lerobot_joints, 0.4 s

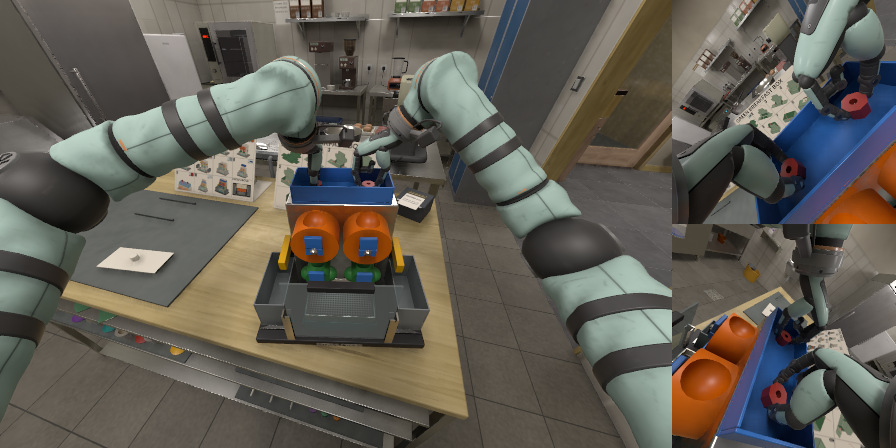R joints 88 32 -28 71 119 -114 19, 576 -49 323, 0 -1 -100, 35 94 -1, 10, tips 9 23 104, 19 53 106, 6 37 57. L joints 104 45 -63 90 104 -108 100, 575 61 323, -1 0 -100, -100 1 1, 10, tips 14 -23 104, 12 -56 105, 5 -37 57. Torso joints 236. Base. Camera 157 3 552, 78 3 -63, 3 -100 0
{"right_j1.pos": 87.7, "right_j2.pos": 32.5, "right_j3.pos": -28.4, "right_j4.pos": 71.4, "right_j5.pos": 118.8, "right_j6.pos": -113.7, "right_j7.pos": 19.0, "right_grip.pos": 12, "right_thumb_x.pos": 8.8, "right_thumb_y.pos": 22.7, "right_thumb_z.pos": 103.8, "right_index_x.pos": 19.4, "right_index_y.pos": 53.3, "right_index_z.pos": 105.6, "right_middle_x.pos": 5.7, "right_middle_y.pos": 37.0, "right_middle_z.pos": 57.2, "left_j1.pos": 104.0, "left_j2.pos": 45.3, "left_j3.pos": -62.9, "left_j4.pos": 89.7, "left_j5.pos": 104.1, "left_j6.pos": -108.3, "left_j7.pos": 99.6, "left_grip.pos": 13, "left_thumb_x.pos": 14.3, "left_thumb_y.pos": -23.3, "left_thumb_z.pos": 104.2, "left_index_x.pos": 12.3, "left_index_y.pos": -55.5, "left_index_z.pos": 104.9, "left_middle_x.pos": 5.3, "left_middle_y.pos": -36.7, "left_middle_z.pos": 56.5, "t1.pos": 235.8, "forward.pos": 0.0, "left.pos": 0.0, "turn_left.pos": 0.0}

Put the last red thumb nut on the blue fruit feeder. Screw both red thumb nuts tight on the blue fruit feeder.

{"right_j1.pos": 87.2, "right_j2.pos": 37.0, "right_j3.pos": -34.4, "right_j4.pos": 84.6, "right_j5.pos": 104.3, "right_j6.pos": -108.8, "right_j7.pos": 50.8, "right_grip.pos": 0, "right_thumb_x.pos": 18.7, "right_thumb_y.pos": 47.1, "right_thumb_z.pos": 95.4, "right_index_x.pos": 17.4, "right_index_y.pos": 31.3, "right_index_z.pos": 95.6, "right_middle_x.pos": 5.7, "right_middle_y.pos": 37.0, "right_middle_z.pos": 54.2, "left_j1.pos": 95.1, "left_j2.pos": 46.4, "left_j3.pos": -50.8, "left_j4.pos": 87.8, "left_j5.pos": 105.8, "left_j6.pos": -97.4, "left_j7.pos": 60.5, "left_grip.pos": 0, "left_thumb_x.pos": 13.4, "left_thumb_y.pos": -45.7, "left_thumb_z.pos": 96.1, "left_index_x.pos": 16.3, "left_index_y.pos": -32.5, "left_index_z.pos": 95.9, "left_middle_x.pos": 5.3, "left_middle_y.pos": -36.7, "left_middle_z.pos": 54.5, "t1.pos": 235.9, "forward.pos": 0.0, "left.pos": -0.1, "turn_left.pos": 0.0}
